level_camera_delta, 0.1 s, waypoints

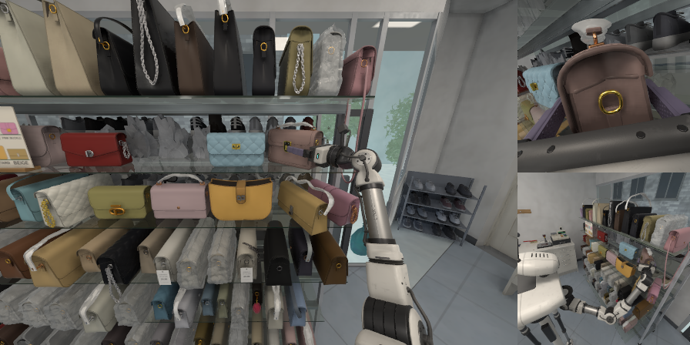R 158 101 639, -63 -7 77, 77 0 63, 110. Base. Head 0 17. Camera 1498, 0 29 96, 100 0 0

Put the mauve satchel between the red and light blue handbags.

R502499512500500500500 B500500500 E504500
